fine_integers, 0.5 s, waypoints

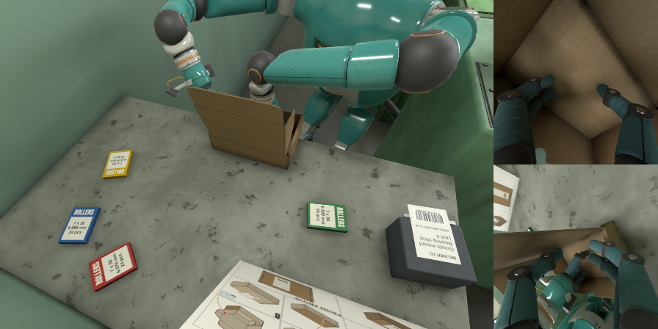R 577 -87 924, 4 55 -84, -16 -82 -55, 39, tips 0 -28 146, 12 28 147, -12 27 147. L 475 -20 819, -1 0 -100, 91 -41 -1, 64, tips 0 41 145, 12 -40 147, -12 -39 147. Base. Camera 853 309 1378, -39 -43 -81, -69 73 -5
57669,-8723,92388,-25515,2193,80,3867,0,-2826,14562,1152,2755,14672,-1152,2748,14651,47481,-1972,81912,-26273,-17096,104,6366,0,4126,14531,1151,-3955,14655,-1152,-3946,14660,0,0,0

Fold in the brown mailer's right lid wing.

53269,-11905,93313,-26039,2224,461,4420,0,-3373,14663,1151,2787,14679,-1152,2779,14658,47386,-1839,80616,-26351,-17190,-17,6155,0,3924,14532,1151,-3858,14756,-1152,-4096,14779,-23,-29,7
